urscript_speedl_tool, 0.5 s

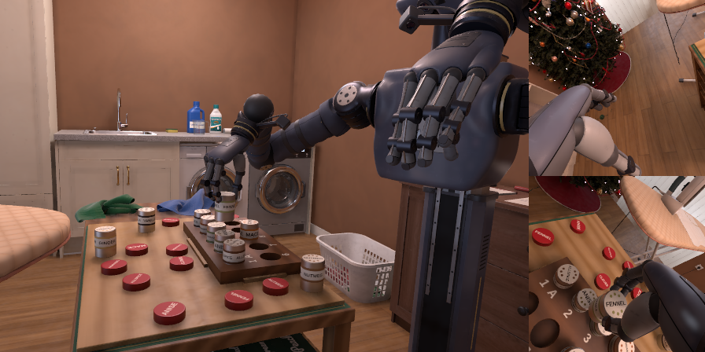R -80 180 844, -1 100 0, -71 -1 -70, 36, tips 15 21 124, 23 72 125, 4 71 125, -10 42 56, -22 42 51. L 182 33 421, 0 100 0, 76 0 65, 96, tips 15 12 123, 21 -106 124, 4 -106 125, -13 -107 122, -28 -104 102. Base. Camera 334, 1 16 99, 100 -4 0

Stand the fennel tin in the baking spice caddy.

speedl(in_tool([0.187, -0.057, 0.067, -0.01, 0.01, -0.11]), a=5) # right
rq_move(200) # right
set_thumb([0.000, 0.002, 0.001]) # right
set_index([0.000, 0.000, 0.000]) # right
set_middle([0.001, 0.001, 0.002]) # right
set_ring([0.000, 0.002, 0.000]) # right
set_little([0.000, 0.000, 0.000]) # right
speedl(in_tool([0.000, 0.000, 0.000, 0.00, 0.00, 0.00]), a=5) # left
rq_move(0) # left
set_thumb([0.000, 0.000, 0.000]) # left
set_index([0.000, 0.000, 0.000]) # left
set_middle([0.000, 0.000, 0.000]) # left
set_ring([0.000, 0.000, 0.000]) # left
set_little([0.000, 0.000, 0.000]) # left
set_base([0.000, 0.000, 0.000])
